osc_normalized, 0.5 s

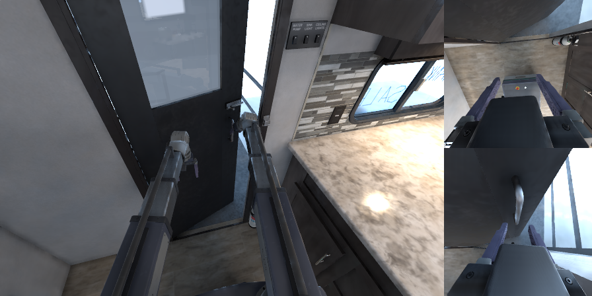R 859 -309 963, 64 3 -77, 4 -100 0, 46. L 637 3 908, 0 0 -100, 0 -100 0, 80. Camera 42 -21 1615, 72 -18 -67, -24 -97 0

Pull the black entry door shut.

[0.005, -0.003, 0.004, 0.000, -0.007, 0.001, -0.16, 0.000, 0.001, 0.006, 0.000, 0.000, 0.000, -1.00]
